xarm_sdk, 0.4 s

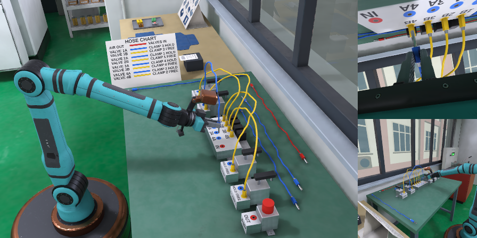R 726 233 122, 71 55 -45, -61 79 -1, 13. Base. Camera 1058 -992 1001, -32 77 -55, 94 34 -7
arm.set_servo_cartesian([725.8, 233.0, 122.4, -179.3, 63.4, -141.5])
arm.set_gripper_position(98)
base.move(0.0, 0.0, 0.0)

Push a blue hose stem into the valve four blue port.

arm.set_servo_cartesian([725.4, 234.0, 104.0, -180.2, 63.6, -143.1])
arm.set_gripper_position(3)
base.move(0.0, -0.1, 0.0)
